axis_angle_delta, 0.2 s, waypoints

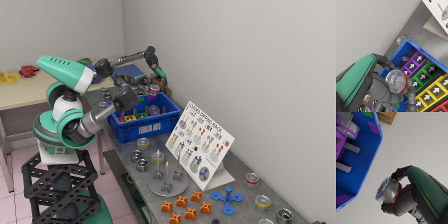R 585 6 263, 72 -60 -35, 64 77 -1, 60, tips 16 10 124, 24 84 125, 7 84 125, -10 42 56, -22 42 51. L 592 -5 285, -28 23 -93, -94 15 32, 71, tips 15 -4 125, 24 -89 126, 6 -90 126, -10 -40 60, -22 -40 55. Base. Camera -84 -1572 1059, 38 79 -49, 90 -43 1

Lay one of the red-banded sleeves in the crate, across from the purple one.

right position: -1.5 0.1 -1.5; rotation: 0.60 0.71 -0.37 0.6; gripper: 4.5; thumb: 0.1 3.5 -0.8; index: -0.2 -1.8 -0.2; middle: -0.1 -1.8 -0.4; ring: 0.0 0.0 0.0; little: 0.1 -0.1 0.1
left position: 0.2 -0.1 0.9; rotation: 0.83 -0.55 -0.14 0.1; gripper: 7.4; thumb: 0.0 0.2 0.0; index: 0.0 -0.2 0.0; middle: 0.0 -0.1 0.0; ring: 0.0 0.0 0.2; little: 0.1 0.1 0.4
base: 0.0 0.0 0.0
